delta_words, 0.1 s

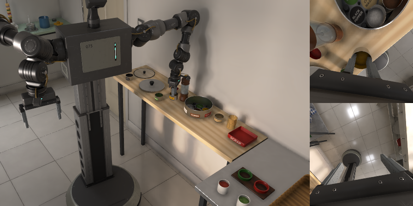R -398 707 951, 0 100 0, -86 0 -51, 110. L 169 1082 1794, 0 100 0, -36 0 -93, 31. Base. Camera 1185, 2 54 84, 100 -4 0

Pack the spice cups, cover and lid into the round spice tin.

R right 1 down 1 near 1 tipaway 0 L right 44 up 19 near 27 tipaway 0 open 3 B500500500
